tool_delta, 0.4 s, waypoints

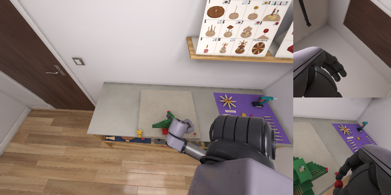R 224 744 239, -7 100 2, 89 5 45, 5, tips 15 32 124, 22 60 125, 5 44 69, -11 41 61, -27 38 55. L -423 550 -167, -64 72 27, 57 68 -47, 42, tips 15 -18 124, 23 -76 125, 5 -75 125, -13 -76 122, -34 -76 109. Base. Head -60 58. Camera 1045, 0 84 54, 100 0 0

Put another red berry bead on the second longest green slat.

R500501500500500500495t501504499i500496498m500500500r500500500l500500500 L500501500500501500499t500500500i500500500m500501500r500500500l500500500 B574528467
